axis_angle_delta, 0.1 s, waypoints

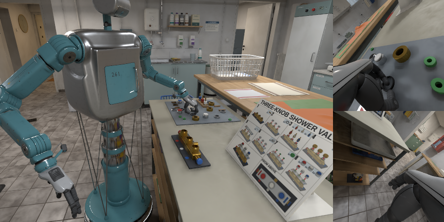R 331 -461 798, 0 0 -100, 100 0 0, 96, tips 15 -12 123, 21 106 124, 4 106 125. L 274 482 806, 0 0 -100, -97 -24 0, 6, tips 18 -32 106, 18 -62 108, 6 -44 74. Base. Camera 907 -683 1337, -55 75 -36, 81 59 1

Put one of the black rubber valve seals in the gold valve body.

right position: 0.0 0.0 0.0
left position: 0.0 0.0 0.0; rotation: -0.45 -0.89 0.06 0.3; gripper: 0.7; thumb: 0.0 0.1 0.0; index: 0.0 0.0 0.0; middle: 0.0 0.0 0.0
base: 0.0 0.0 0.0
